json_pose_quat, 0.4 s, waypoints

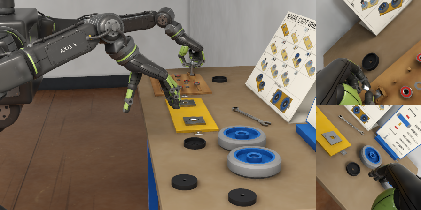R 418 -375 128, 0 -1 -100, 97 25 0, 96, tips 15 -12 123, 21 106 124, 4 106 125, -13 107 122, -28 104 102. L 634 334 36, 0 0 -100, -99 13 0, 0, tips 18 -36 106, 19 -53 108, 7 -43 69, -10 -40 61, -21 -39 56. Base. Camera 336 -1546 508, 8 95 -31, 100 -9 -2
{"right": {"position": [0.418, -0.375, 0.128], "rotation": [0.002, 0.611, 0.792, -0.004], "gripper": 0.096, "thumb": [0.015, -0.012, 0.123], "index": [0.021, 0.106, 0.124], "middle": [0.004, 0.106, 0.125], "ring": [-0.013, 0.107, 0.122], "little": [-0.028, 0.104, 0.102]}, "left": {"position": [0.634, 0.334, 0.036], "rotation": [0.000, -0.659, 0.752, -0.001], "gripper": 0.000, "thumb": [0.018, -0.036, 0.106], "index": [0.019, -0.053, 0.108], "middle": [0.007, -0.043, 0.069], "ring": [-0.010, -0.040, 0.061], "little": [-0.021, -0.039, 0.056]}, "base": [0.000, 0.000, 0.000]}

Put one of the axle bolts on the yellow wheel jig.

{"right": {"position": [0.418, -0.375, 0.129]}, "left": {"position": [0.634, 0.334, 0.051], "thumb": [0.018, -0.042, 0.104], "index": [0.020, -0.047, 0.105], "middle": [0.007, -0.043, 0.064], "ring": [-0.009, -0.040, 0.057], "little": [-0.021, -0.040, 0.053]}}
